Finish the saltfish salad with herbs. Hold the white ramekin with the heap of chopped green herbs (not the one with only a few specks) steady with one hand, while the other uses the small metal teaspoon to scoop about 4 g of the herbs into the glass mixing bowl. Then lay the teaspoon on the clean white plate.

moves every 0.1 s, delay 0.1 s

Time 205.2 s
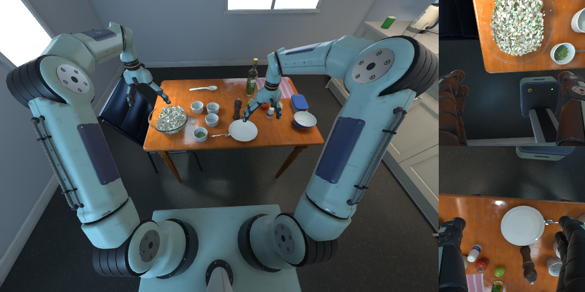C556 R558647396500600500400500496152t500408677i515590678m485590678e579542317 L412631408500600500600500504152t500592677i515409678m485409678e417551320

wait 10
R497501499501503502500t500504500i500497500m500497500 L503502500500499500500t500496500i500504500m500504500
R493502497502507503500t500507500i500493500m500493500 L507505500500497500500t500493500i500508500m500508500
R489503495504512506500t500510500i500490500m500490500 L513509500500495500500t500490500i500510500m500510500
R484504494506517509500t500510500i500489500m500489500 L518512501499493499500t500489500i500510500m500510500
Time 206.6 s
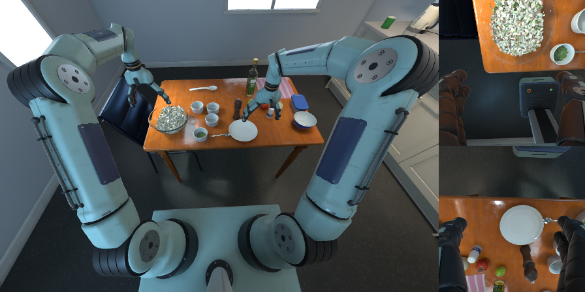C556 R557647395498600501400498501152t500412677i515587679m485587679e580542316 L414632408500600500600500506152t500588677i515414678m485414678e417551320

R481505492506522511500t500509500i500490500m500490500 L523516501499491499500t500491500i500510500m500510500
R478506491505525513500t500507499i500496499m500496499 L527519501499490499500t500493500i500511500m500511500
R477506491504526514500t500506499i500497499m500497499 L531521502500488499500t500494500i500511500m500511500
R477507491504527515500t500498500 L532522502500487499500t500494500i500511500m500511500
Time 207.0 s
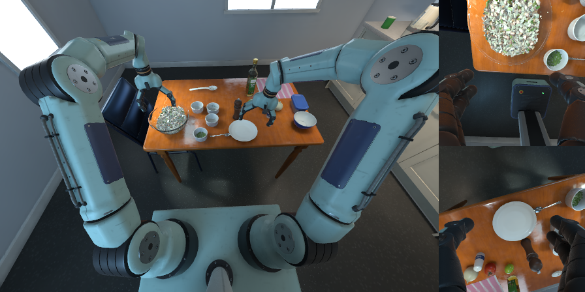C556 R549650392485598512406482530128t500424677i515574679m485574679e582538310 L423639408501600498598499519127t500576677i515427678m485427678e421552322

R477508491503528515500t500503502i500492501m500492501 L532523501499488499500t500493500i500511500m500511500
R477508490501528516500t500498500i500498500m500498500 L531523501499488499500t500493500i500511500m500511500
R476508491500527516500t500502499 L532522502499488499500t500492500i500511500m500511500
R477509491499527516500t500507500i500496500m500496500 L533522502499488499500t500492500i500511500m500511500
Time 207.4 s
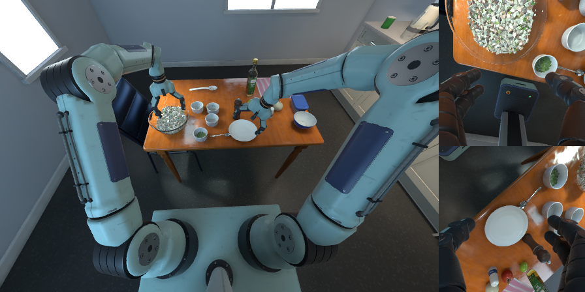C556 R538653389472593525432462563121t500426678i515570678m485570678e583536305 L437649409503600498593498537106t500568677i515440678m485440678e426554326

R476510491498527516500t500502500i500501500m500501500 L533522502499487499500t500491500i500512498m500512498
R476510491498527516500 L531523501499487499500t500491500i500512493m500512493
R476510491497527515500 L532522501499488499500t500491499i500512488m500512488
R476511491496526515500 L532522502499488499500t500491500i500511485m500511485
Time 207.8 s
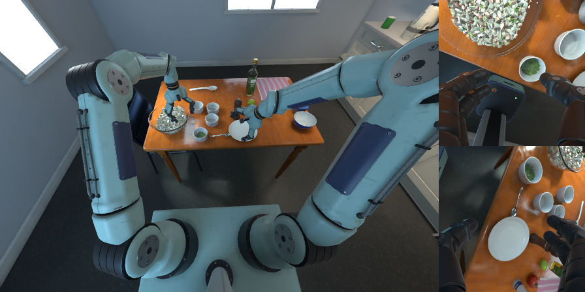C556 R528657386463586536472453584119t500429677i515570678m485570678e583535304 L450658410505600496584498554081t500558677i515454676m485454676e434557330

R476512491496526515500 L532523502499488499500t500491497i500510488m500510488e514512510
R476512491496525515500 L531524502499488499500t500490492i500508493m500508493
R475512491496524515500 L531524501499488499500t500489488i500503498m500503498
R476513491496523514500 L531524502499488499500t500490484i500503499m500503499
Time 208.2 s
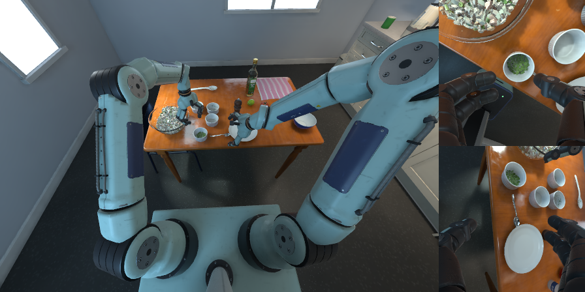C556 R517662382461580546516457589121t500428677i515571678m485571678e581537308 L464668410507600495573499568056t500547674i515468661m485468661e441563335

R476514492496523513500 L531524502499488499500t500490489i500502500m500502500
R475514492496522513500 L530525502499489500500t500493496i500501500m500501500
R475514491497521513500 L529526501499489500500t500500505i500504499m500504499
R476515491498520513500 L529526501499489499500t500505504i500501500m500501500
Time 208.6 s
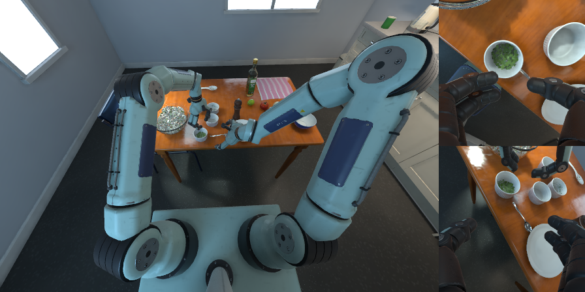C556 R507667379463575554553469579121t500428677i515571678m485571678e579543317 L477679411508600494560500580041t500534659i515471660m485471660e449569339

R475515491498520512500 L528524502499489499500t500501498
R474516492498519512500 L526524501499489499500t500496495
R475516492499518512500 L523520501499491499500i500499500m500499500
R476516492500517511500 L519516501499493500500
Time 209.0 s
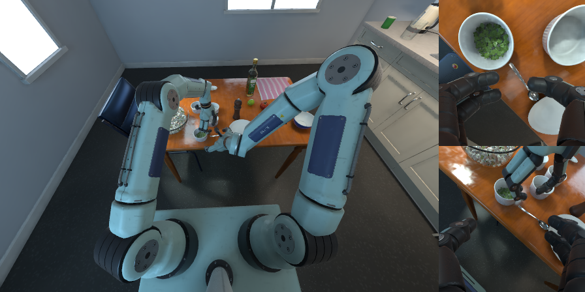C556 R497674375467571562578484560121t500428677i515571678m485571678e571552329 L489689411510599494546501589040t500535660i515472660m485472660e458577342

R477515492501516510500 L513511501500495500500t500497499i500501500m500501500
R480513493502513509500 L508507500500497500500t500498500i500499500m500499500
R485509494502509507500 L504503500
R490506496501506504500 L502501500i500499500m500499500
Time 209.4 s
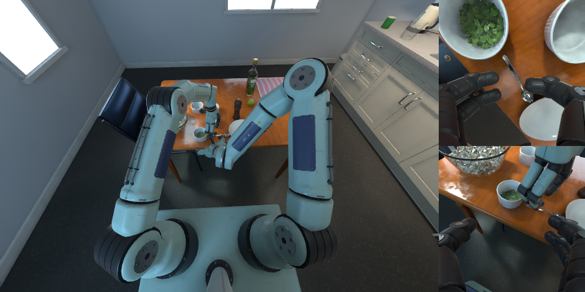C556 R487680372472566570591497540121t500428677i515571678m485571678e558564340 L495695412510599493539502592036t500531658i515472660m485472660e462582343

R495503498
R498501500500501501500
R500500500
hold
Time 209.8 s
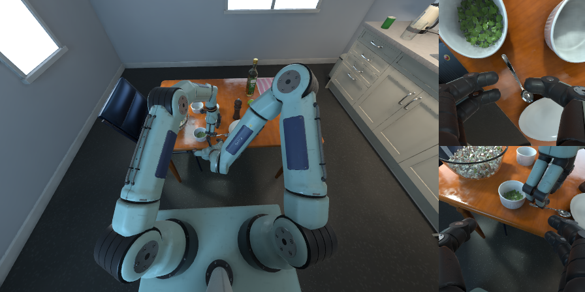C556 R485682372473564572594500535121t500428677i515571678m485571678e554567342 L496695412510599493539502592037t500530659i515471660m485471660e463582343

hold
R500500500 L500505500500498500500t500499500
L501512500500497501500t500497499i500502499m500502499
L501520500499496503500t500499500i500501500m500501500e505514504
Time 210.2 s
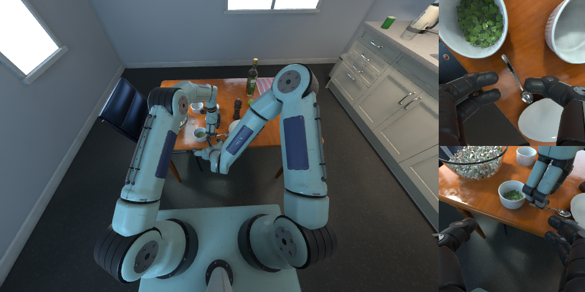C556 R485682372473564572594500535121t500428677i515571678m485571678e554567342 L496697412510599494538502593037t500530659i515471660m485471660e463583344

L501524500499495503500
L501522501500495503500t500498499i500502499m500502499
L501516501500496502500t500496498i500504499m500504499
L501508500
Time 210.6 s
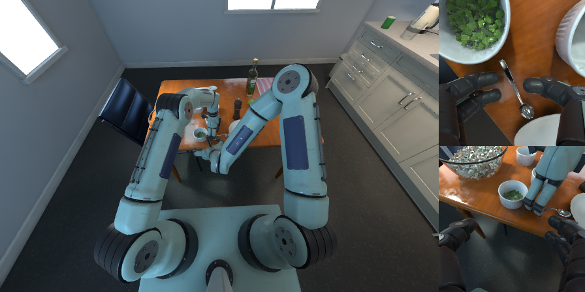C556 R485682371473564572594500535121t500428677i515571678m485571678e554567342 L496706412506600493531505595033t500528658i515473659m485473659e465590345

Lt500501501i500499501m500499501
Li500498501m500498501
L500499500i500498501
hold
L500500500
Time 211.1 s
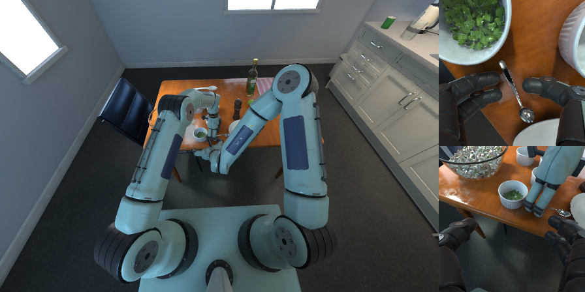C556 R485682372473564572594500535121t500428677i515571678m485571678e554567342 L496707412506600493530505595032t500528658i515473660m485473660e466591346

L500502500500500501500
L500504500
L501505500
L500505500
L499505500
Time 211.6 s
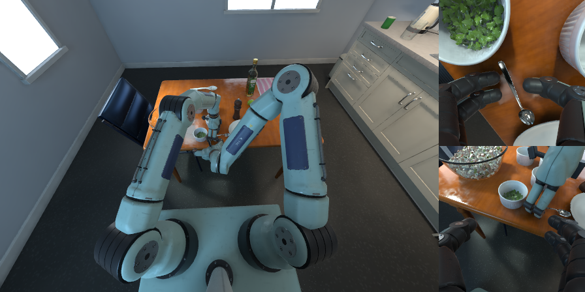C556 R485682372473564572594500535121t500428677i515571678m485571678e554567342 L496708412505600493530505595033t500528658i515473660m485473660e467592346

L500499499t500501501
hold
hold
hold
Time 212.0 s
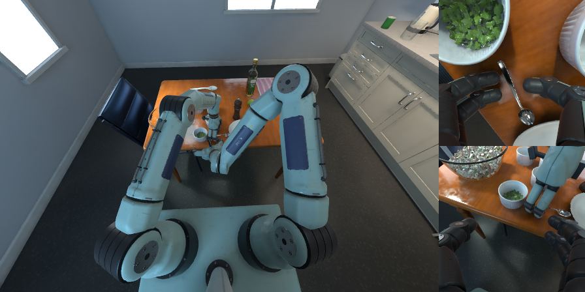C556 R485682372473564572594500535121t500428677i515571678m485571678e554567342 L496708412505600493530505595033t500529659i515473660m485473660e467592346

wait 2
L499500500t500496500i500503500m500503500
Lt500495500i500505500m500505500
Lt500495500
Lt500497500i500505500m500505500
Lt500498500i500505500m500505500
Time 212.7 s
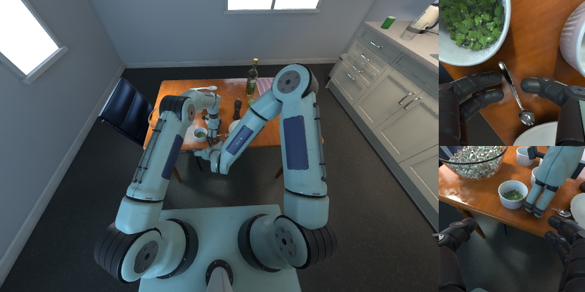C556 R485682372473564572594500535121t500428677i515571678m485571678e554567342 L496708412505600493530505595025t500524659i515476660m485477660e467592346

Lt500498500i500505500m500505500
Lt500497500i500505500m500505500
Lt500496500i500505500m500505500
Lt500496500i500505500m500505500
